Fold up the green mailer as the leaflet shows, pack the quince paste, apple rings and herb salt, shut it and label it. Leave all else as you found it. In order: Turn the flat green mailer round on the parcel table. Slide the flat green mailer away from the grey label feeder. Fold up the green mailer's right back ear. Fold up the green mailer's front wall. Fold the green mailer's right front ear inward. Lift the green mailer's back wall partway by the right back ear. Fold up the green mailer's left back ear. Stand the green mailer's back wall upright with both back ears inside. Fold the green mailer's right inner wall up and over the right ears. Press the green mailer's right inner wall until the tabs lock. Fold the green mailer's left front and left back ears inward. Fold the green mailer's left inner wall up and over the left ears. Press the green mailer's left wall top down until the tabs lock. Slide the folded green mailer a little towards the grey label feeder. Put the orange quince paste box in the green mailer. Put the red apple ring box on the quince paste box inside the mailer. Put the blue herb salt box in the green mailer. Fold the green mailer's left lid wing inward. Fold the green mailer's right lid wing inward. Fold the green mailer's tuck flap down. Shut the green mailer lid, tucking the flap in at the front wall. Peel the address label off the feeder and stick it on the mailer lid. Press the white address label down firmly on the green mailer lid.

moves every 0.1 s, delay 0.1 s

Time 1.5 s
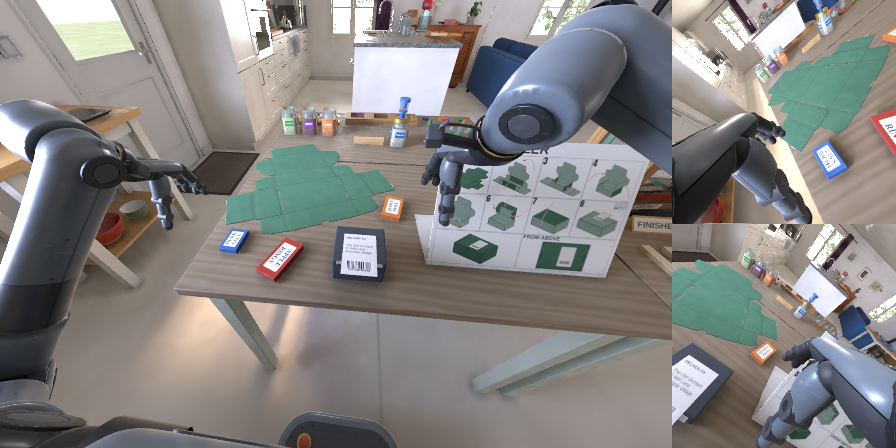C544 R549565332500600499512501599096t517487622i529606624m506607625r482607621e620546266 L418580344499600499489499401096t517513622i529394623m506393625r482393621e389595261 E507544

hold
E509498
E533493
E566486
E599478
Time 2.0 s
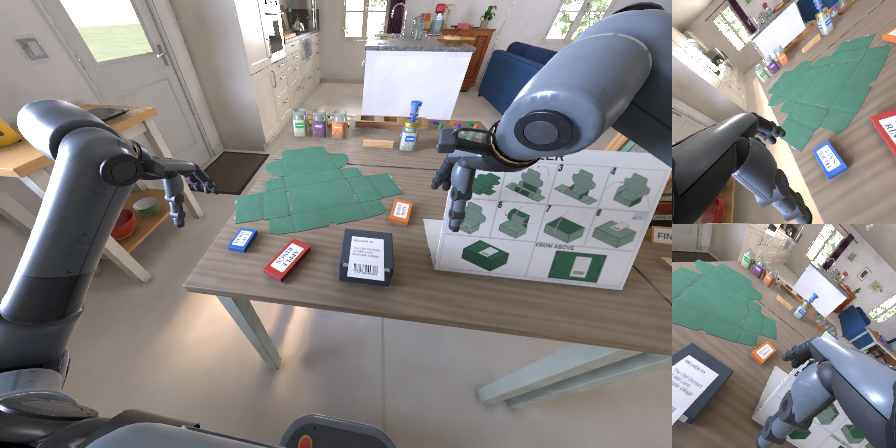C543 R557566328500600499519501598096t517487622i529606624m506607625r482607621e623546257 L426581349499600499482499402096t517513622i529394623m506393625r482393621e392595269 E511543

E623473
E632471
E626473
E605477
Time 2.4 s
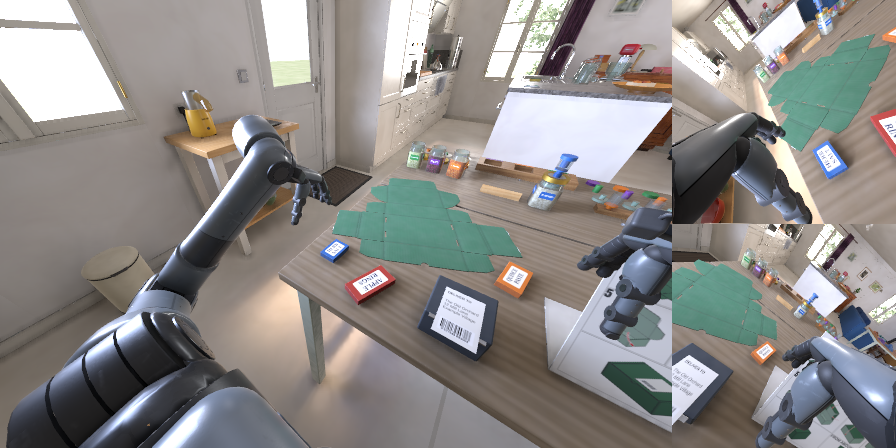C536 R602569280500600499570501572096t517487622i529606624m506607625r482607621e619549185 L505584370499600500431499428096t517513622i529394623m506393625r482393621e432598321 E544536

E571484
hold
hold
hold
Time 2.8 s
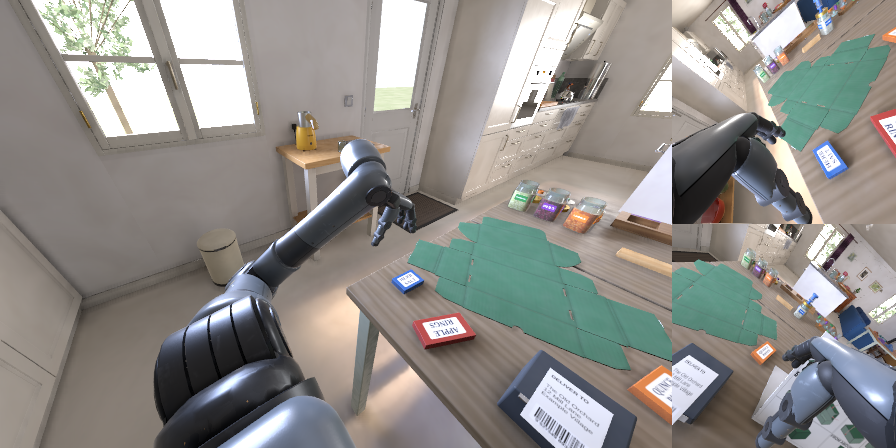C533 R612570255499600499585501553096t517487622i529606624m506607625r482607621e606550158 L538585364499600500416499446096t517513622i529394623m506393625r482393621e456599335 E557533

hold
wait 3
E492501
E472504
E442507
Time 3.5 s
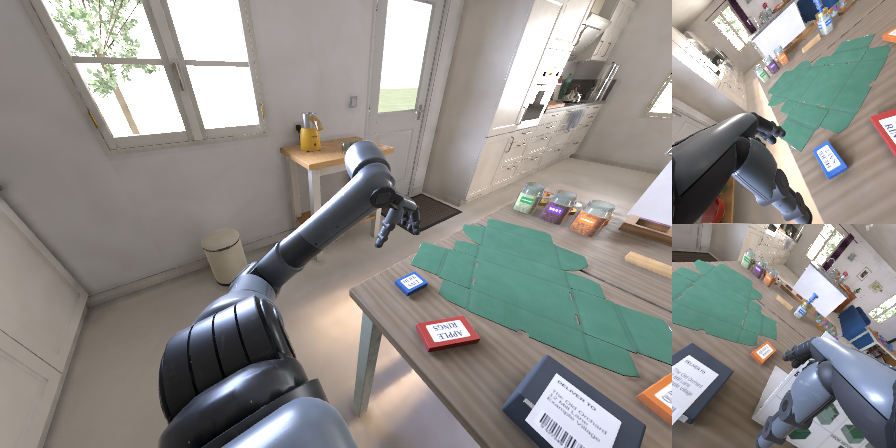C533 R612570256500600499584501554096t517487622i529606624m506607625r482607621e607550159 L537585365499600500416499445096t517513622i529394623m506393625r482393621e456599334 E557533

E410510
E382513
E360515
E346517
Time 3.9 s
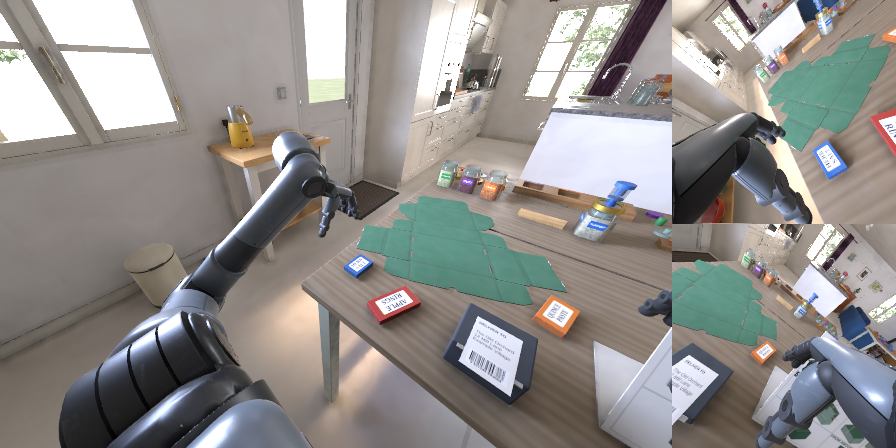C535 R592569296500600499558501582096t517487622i529606624m506607625r482607621e624549204 L482584368499600500443499418096t517513622i529394623m506393625r482393621e418598309 E535536

E342517
E348517
E364515
E388512
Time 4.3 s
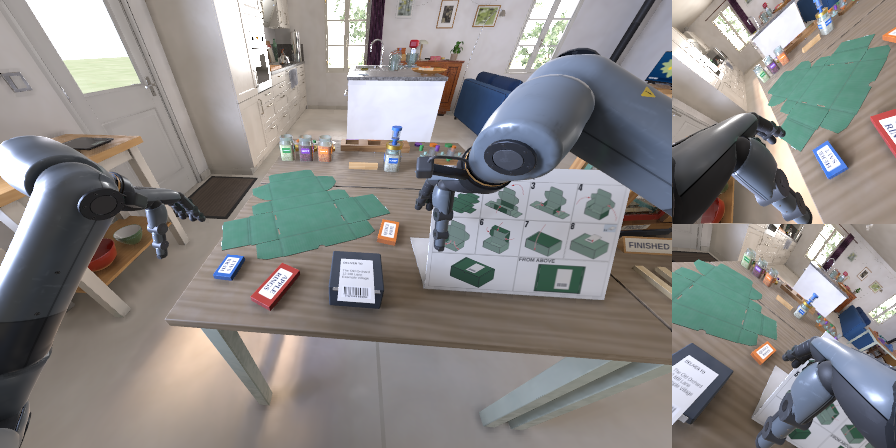C540 R530567338500600499495501600096t517487622i529606624m506607625r482607621e612547286 L399582327499600499506499400096t517513622i529394623m506393625r482393621e385596240 E496540

E419509
E453505
hold
hold
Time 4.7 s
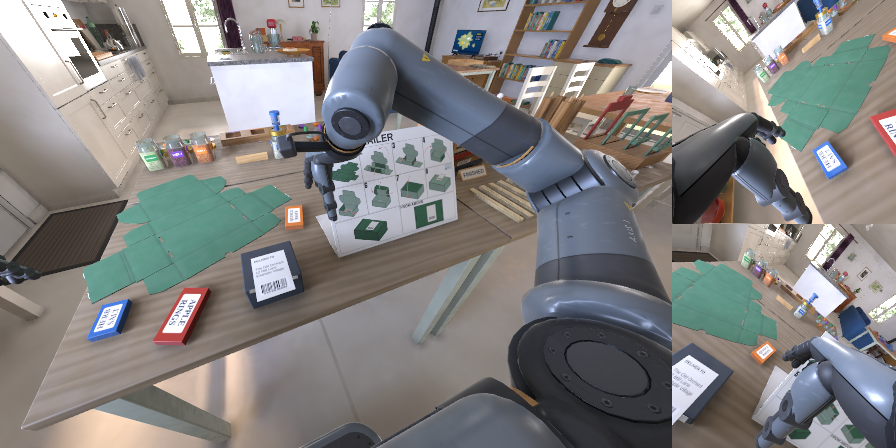C542 R492566341501600499461501592096t517487622i529606624m506607625r482607621e586547320 L372581287500600499539499408096t517513622i529394623m506393625r482393621e387596201 E477542

hold
hold
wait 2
R500499500 L500499500
R500496500e500496500 L500496500e500496500
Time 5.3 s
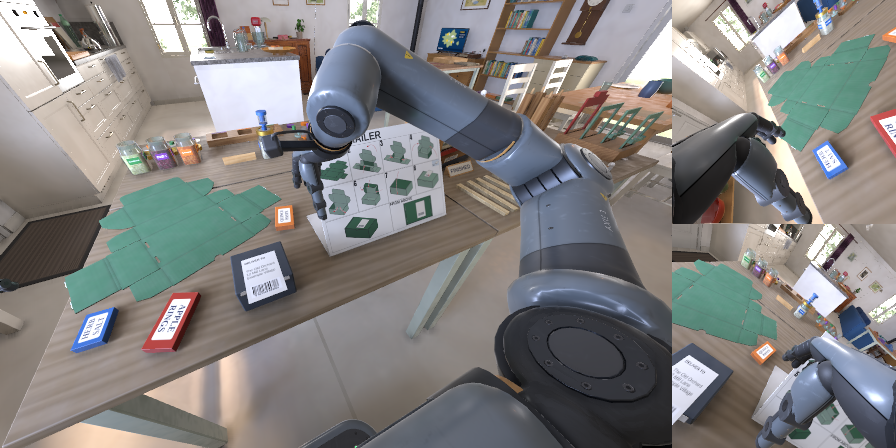C542 R490566341501600499460501592096t517487622i529606624m506607625r482607621e584547321 L371581285500600499541499409096t517513622i529394623m506393625r482393621e388595199 E476542

R500490500e500490500 L500490500e500490500
R500483500e500483500 L500483500e500483500
R500478499e500479500 L500478499e499479501
R500475499e499478501 L500475499e498478502
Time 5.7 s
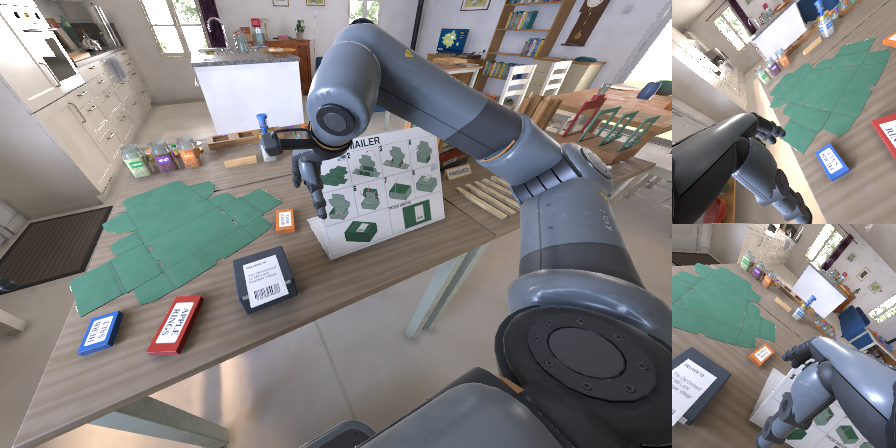C542 R490565341501600499460501592096t517487622i529606624m506607625r482607621e584546321 L371581285500600499541499409096t517513622i529394623m506393625r482393621e387595199 E476542

R500477500e499480500 L500477500e499479502
R500479500e500480500 L500479500e500479500
R501481500e501480500 L500480500e500480499
R501480500e500480500 L500479500e500480500
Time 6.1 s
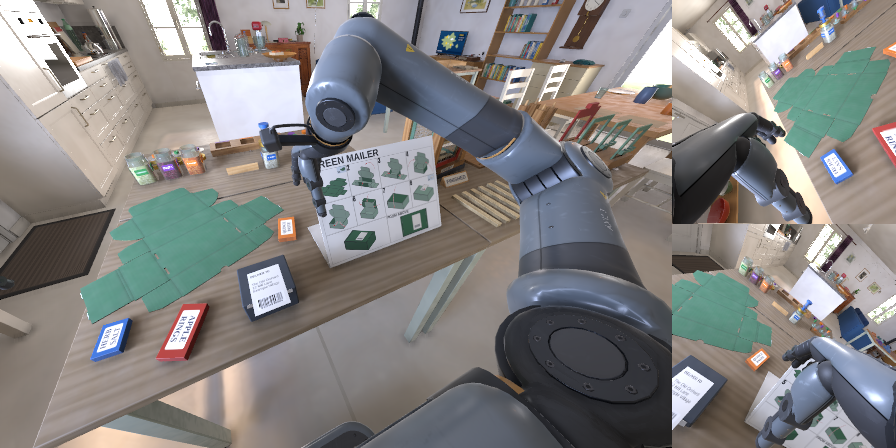C542 R490565341501600499460501592096t517487622i529606624m506607625r482607621e584546321 L371580285500600499541499409096t517513622i529394623m506393625r482393621e387595200 E476542

R500480500e500480500 L501480500e500480500
R500480500e500480500 L500480500e500480500
R500480500e500480500 L500481500e500480500
R500481500e500480500 L500481500e501481500
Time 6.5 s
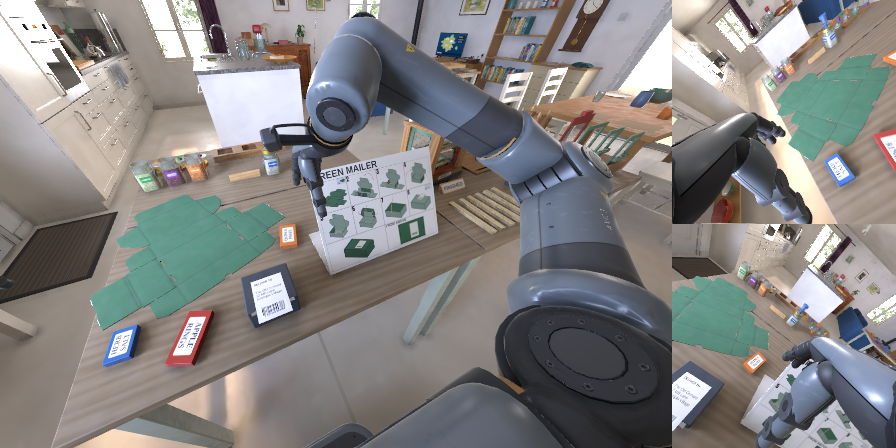C542 R490564341501600499460501592096t517487622i529606624m506607625r482607621e584546321 L371579285500600499541499409096t517513622i529394623m506393625r482393621e387594200 E476542

R500480500e500479500 L500480500e501480500
R500479500e500479500 L500479500e500479499
R500480500e500480500 L500480500e500479499
R500484499e501481499 L500484500e502482498
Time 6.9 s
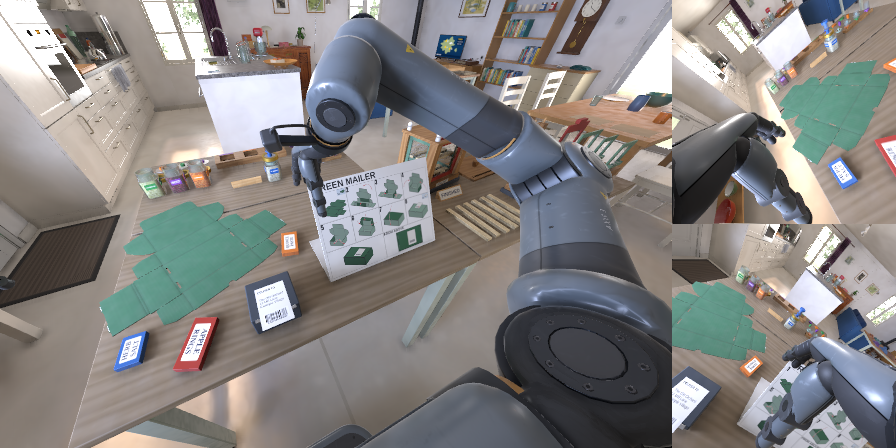C542 R490565341501600499460501592096t517487622i529606624m506607625r482607621e584547321 L371580285500600499541499409096t517513622i529394623m506393625r482393621e387596200 E476542

R500490499e502486499 L500490500e503488497
hold
hold
R500500501
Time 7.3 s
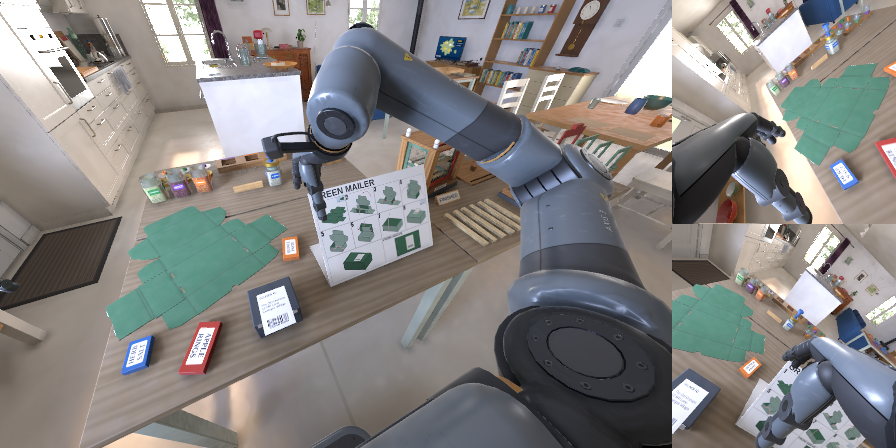C542 R490567341501600499460501592096t517487622i529606623m506607625r482607621e584547321 L371582285500600499541499409096t517513622i529394623m506393625r482393621e388596199 E476542

L500499500
hold
B500500501
B500500504
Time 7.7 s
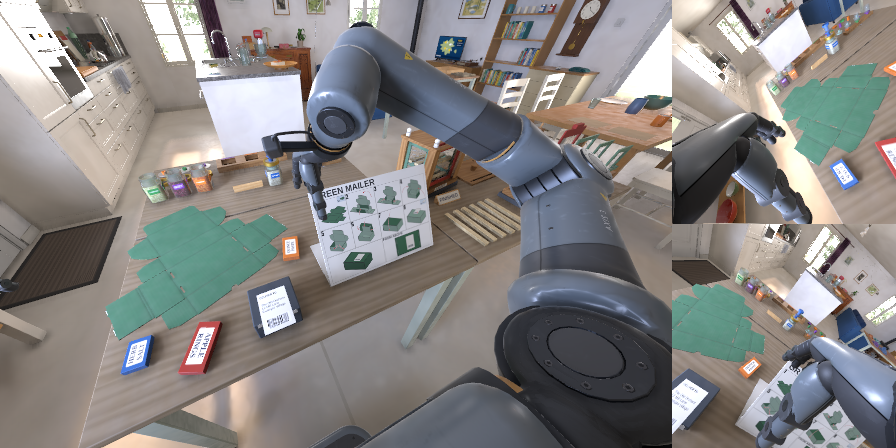C542 R490566341501600499460501592096t517487622i529606624m506607625r482607621e584547321 L371581285500600499541499409096t517513622i529394623m506393625r482393621e388596199 E476542

B500500509
B500500516
B500500523
L499500499 B500500528
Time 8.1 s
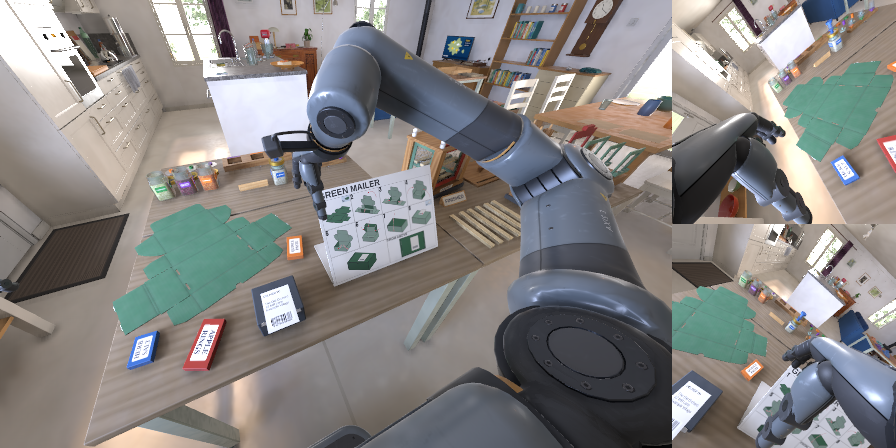C542 R490566341501600499460501592096t517487622i529606624m506607625r482607621e584547321 L371581285500600499541499409096t517513622i529394623m506393625r482393621e388596199 E476542

R499500499 B500500533
B500500537
B500500542
R499499500 L500500499 B500500547
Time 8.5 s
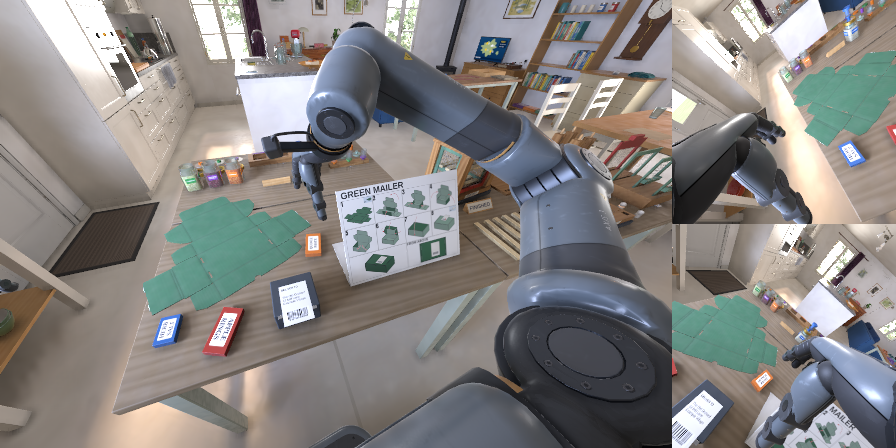C542 R490567341501600499460501592096t517487622i529606624m506607625r482607621e586547320 L370582285500600499541499409096t517513622i529394623m506393625r482393621e388596201 E476542

B500500552
B500500556
B500500561
L500499499 B500500565
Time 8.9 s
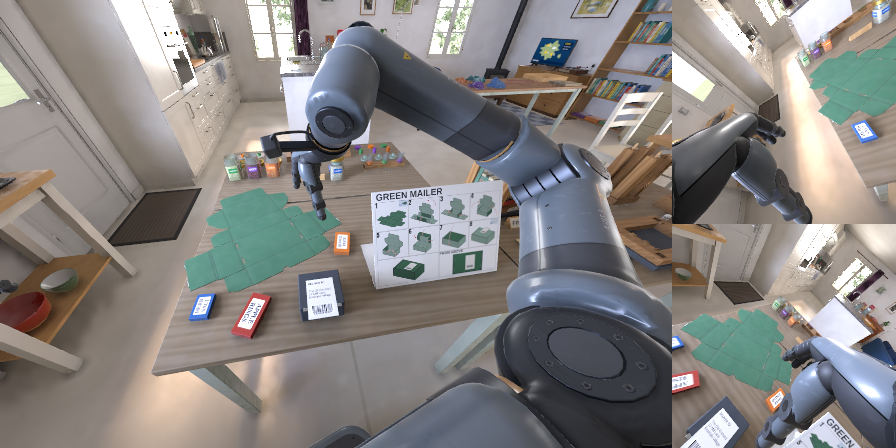C542 R490566341501600499460501592096t517487622i529606624m506607625r482607621e584547321 L370582284500600499541499409096t517513622i529394623m506393625r482393621e388596199 E476542

B500500569
B500500572
B500500575
R499500499 B500500578
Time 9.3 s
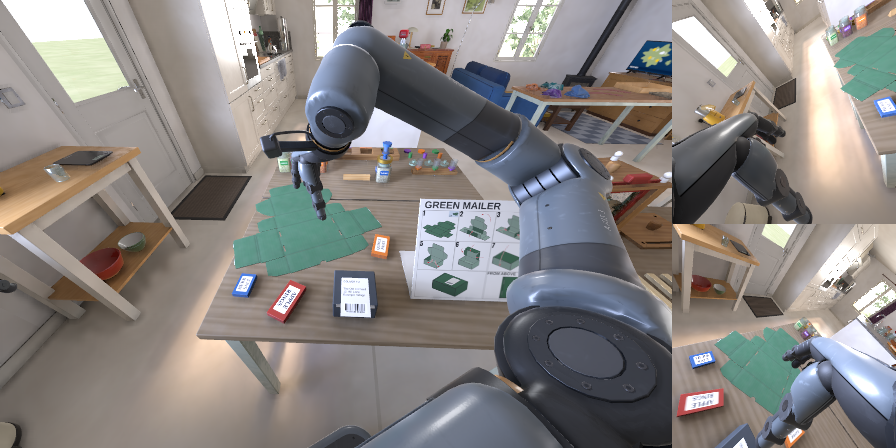C542 R489566341501600499460501592096t517487622i529606624m506607625r482607621e587547319 L370581284500600499541499409096t517513622i529394623m506393625r482393621e388596202 E476542

B500500581
B500500583
B500500584
B500500585
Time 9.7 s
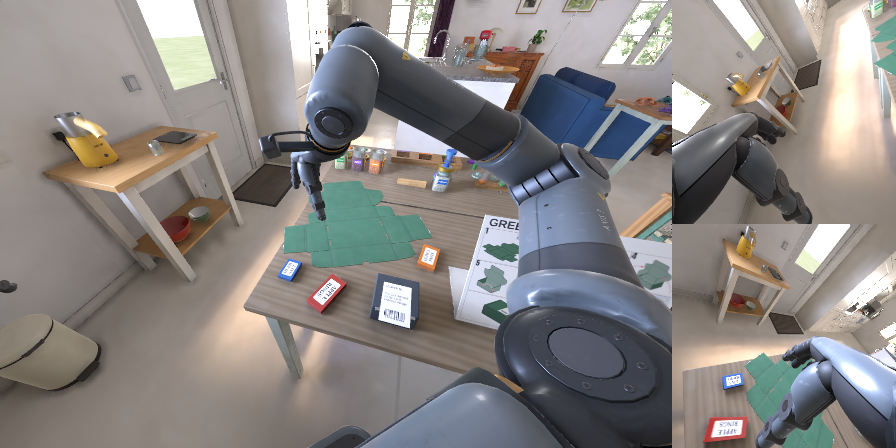C542 R489567341501600499460501592096t517487622i529606623m506607625r482607621e584547321 L370581284500600499541499409096t517513622i529394623m506393625r482393621e388596199 E476542

L500500499 B500500586
B500500587
B500500588
B500500588
